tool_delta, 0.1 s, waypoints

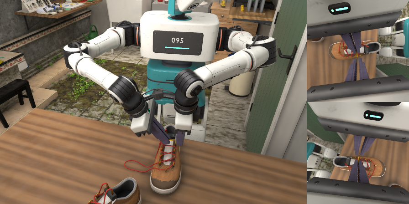R 50 561 628, 52 84 14, -13 24 -96, 4. L 97 552 619, 0 97 24, 13 -24 96, 9. Base. Camera 695, 1 54 84, 100 -1 0

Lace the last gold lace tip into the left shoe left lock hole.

R502493499501483500496 L491506501499518500515 B500500499
